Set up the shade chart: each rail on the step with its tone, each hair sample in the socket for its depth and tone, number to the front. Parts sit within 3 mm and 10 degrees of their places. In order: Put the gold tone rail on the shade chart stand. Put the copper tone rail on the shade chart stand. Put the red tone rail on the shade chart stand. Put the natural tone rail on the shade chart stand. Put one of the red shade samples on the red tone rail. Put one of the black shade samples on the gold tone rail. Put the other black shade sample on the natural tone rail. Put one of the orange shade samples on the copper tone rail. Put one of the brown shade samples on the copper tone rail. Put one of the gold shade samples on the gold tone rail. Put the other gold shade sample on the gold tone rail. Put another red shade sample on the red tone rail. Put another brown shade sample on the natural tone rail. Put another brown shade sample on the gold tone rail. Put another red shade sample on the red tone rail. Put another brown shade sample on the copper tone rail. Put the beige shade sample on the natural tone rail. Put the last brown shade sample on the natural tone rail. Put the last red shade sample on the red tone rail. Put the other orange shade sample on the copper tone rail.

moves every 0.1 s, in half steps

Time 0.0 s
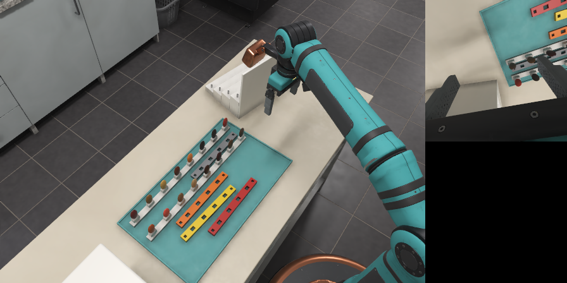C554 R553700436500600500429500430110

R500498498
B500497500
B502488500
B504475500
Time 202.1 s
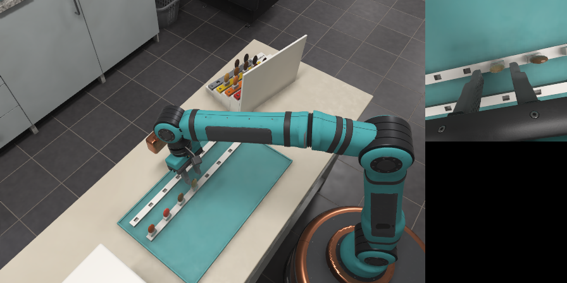C554 R487747397523596482438500421038

R504546499
R504564499
R502564502
R504554501
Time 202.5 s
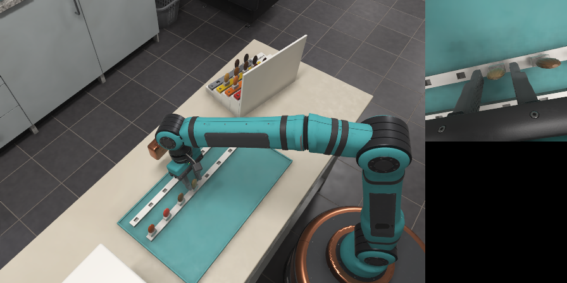C554 R487756397523596482438500421038

R504538499
R502520500
R502506500
hold
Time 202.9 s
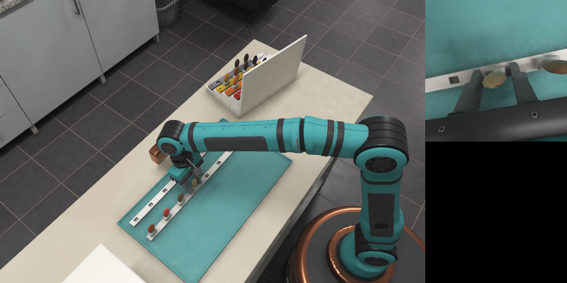C554 R487764397523596482438500421038

hold
R502496500500500502481
hold
hold
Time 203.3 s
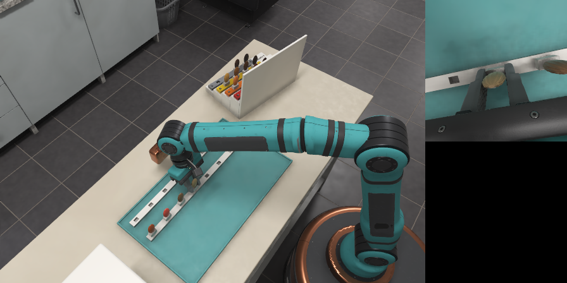C554 R487764397522596482438500421025

hold
hold
R504498499500500500492
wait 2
R502496500
hold
R502490500
R502478500
R502466502
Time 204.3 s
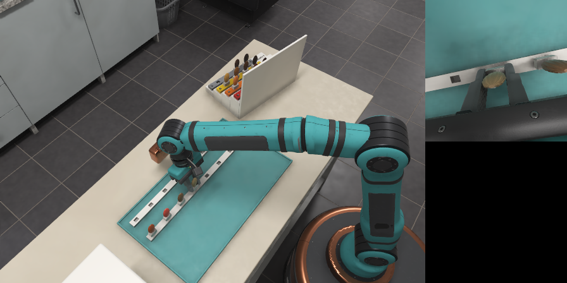C554 R487761397522596482438500421025

R502460502
R506458517
R510460543500502500500
R514466575
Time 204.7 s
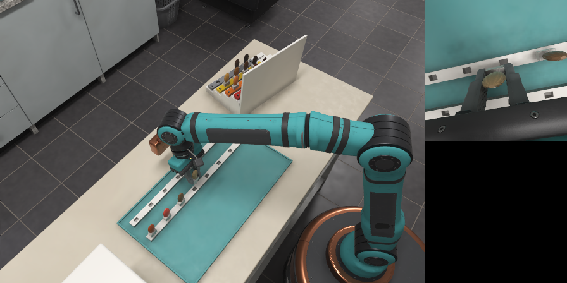C554 R488754402522596482438500422025

R516472601500504500500
R518478617500504500500
R521480622502506500500
R521482624502506500500
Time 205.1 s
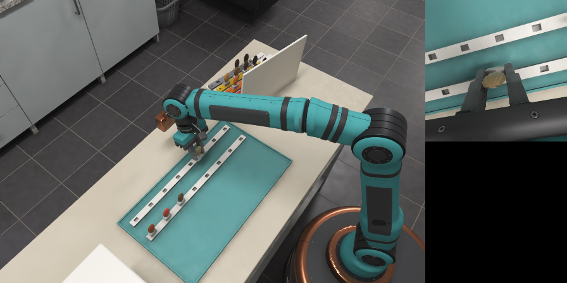C554 R490751421522596481435499424025

R523486624502506500500
R521488624
R521490624500504500500
R521488624502504500500
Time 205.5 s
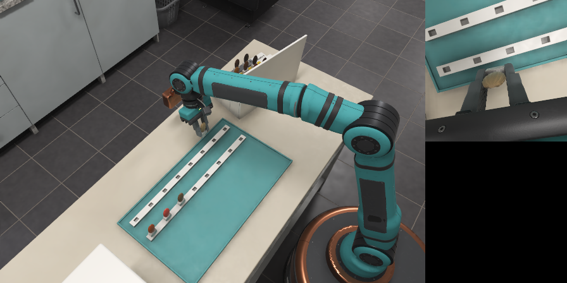C554 R494749447521596480433499426025

R521488624502506500500
R521488624502506500500
R521488624500506500500
R521488624
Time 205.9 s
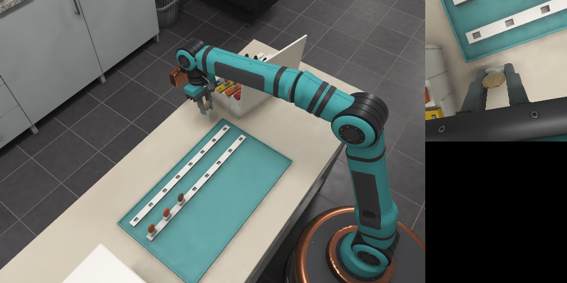C554 R497747470520596479430500429025

R521488624500504500500
R521488624502506500500
R523490624502506500500
R523494624502506500500
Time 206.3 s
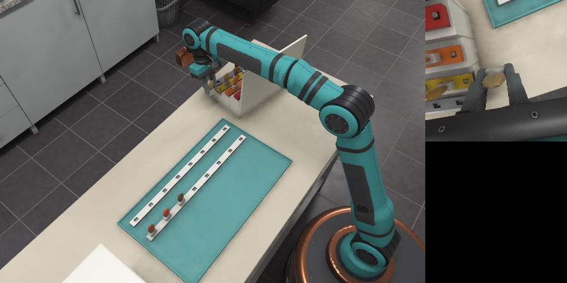C554 R501745494519596479427500431025

R523498624500504500500
R526508618500504500500
R531520605500504500500
R529530579502504500500
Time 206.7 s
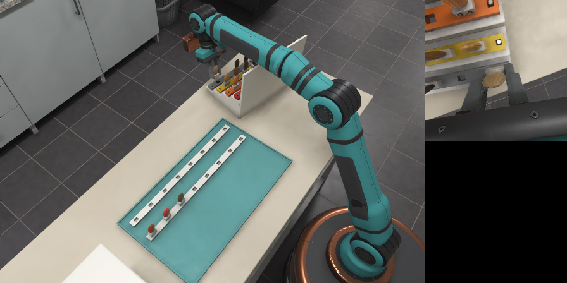C554 R505747513519596478425500433025

R524536543
R518530514502502500500
R510516499
hold
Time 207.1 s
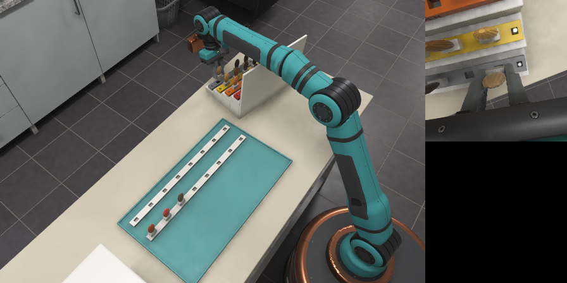C554 R508753519519596479424500435025

hold
hold
hold
hold
R500498498
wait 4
R499500496
R497506496
R497510496
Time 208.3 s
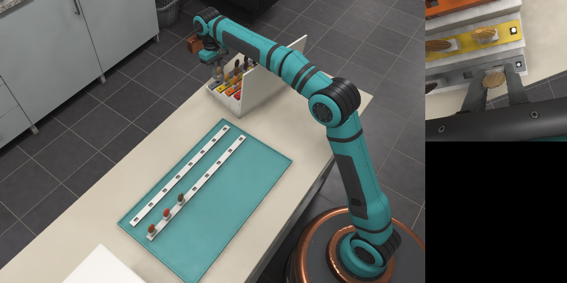C554 R507754519519596479424500435025

R500510498
R502510498
R502510500
R502510500
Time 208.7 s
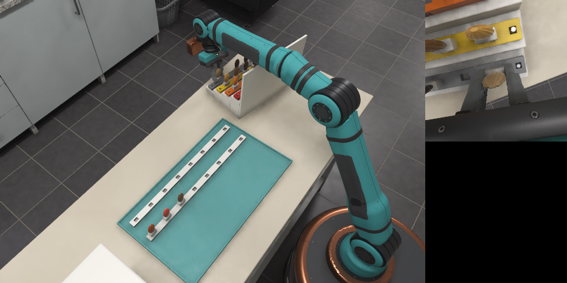C554 R507756519519596479424500435025

R502510500
R502512498
R502510498
hold
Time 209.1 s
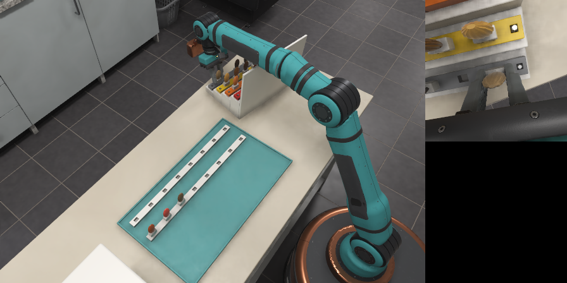C554 R507759519519596479424500435025

hold
hold
R500498498500500500513
hold
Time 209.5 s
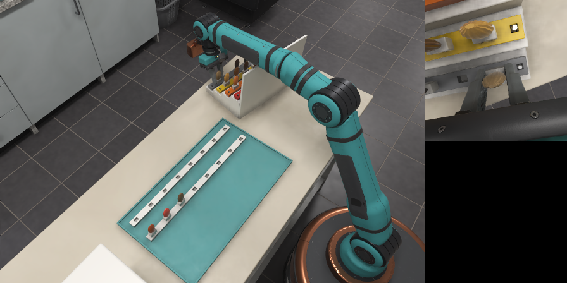C554 R507759519519596479424500435035

hold
R502496500
hold
hold
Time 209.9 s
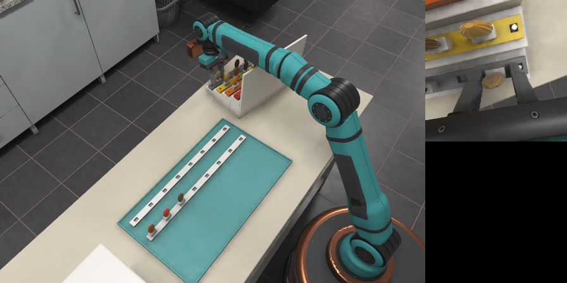C554 R507759519519596479424500435038

hold
R502474498
R502448498
R502420498
